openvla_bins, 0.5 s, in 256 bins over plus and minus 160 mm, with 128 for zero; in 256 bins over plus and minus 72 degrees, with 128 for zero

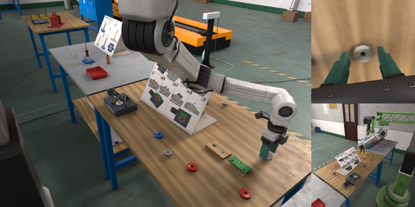R 464 202 949, 0 85 52, 81 -31 50, 56. Base. Camera 695, 0 -85 -52

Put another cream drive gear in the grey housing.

128 135 132 128 128 128 43 128 128 128
